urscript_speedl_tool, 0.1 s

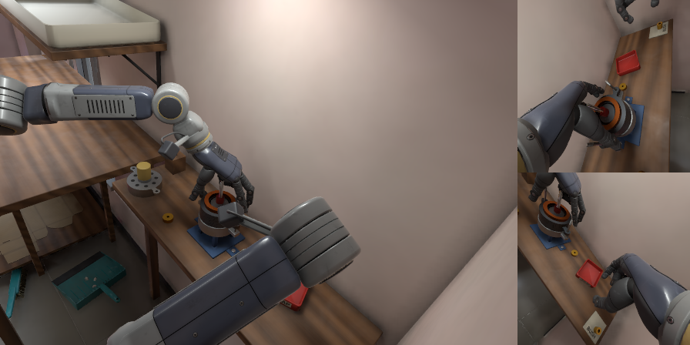R 119 434 320, 0 100 0, 37 0 93, 25, tips 15 19 124, 15 74 125, 6 44 74, -10 40 66, -21 39 60. L -13 475 528, 0 100 0, -100 0 9, 96, tips 15 12 123, 24 -106 124, 6 -107 125, -10 -40 66, -21 -39 60. Base. Camera 587, 9 59 81, 99 -16 0

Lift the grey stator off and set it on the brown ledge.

speedl(in_tool([0.000, 0.000, 0.000, 0.00, 0.00, 0.00]), a=5) # right
rq_move(189) # right
set_thumb([0.000, 0.000, 0.000]) # right
set_index([0.000, 0.000, 0.000]) # right
set_middle([0.000, 0.000, 0.000]) # right
set_ring([0.000, 0.000, 0.000]) # right
set_little([0.000, 0.000, 0.000]) # right
speedl(in_tool([0.004, -0.001, 0.015, 0.05, -0.02, 0.00]), a=5) # left
rq_move(0) # left
set_thumb([0.000, 0.000, 0.000]) # left
set_index([0.000, 0.000, 0.000]) # left
set_middle([0.000, 0.000, 0.000]) # left
set_ring([0.000, 0.000, 0.000]) # left
set_little([0.000, 0.000, 0.000]) # left
set_base([0.000, 0.000, 0.00])
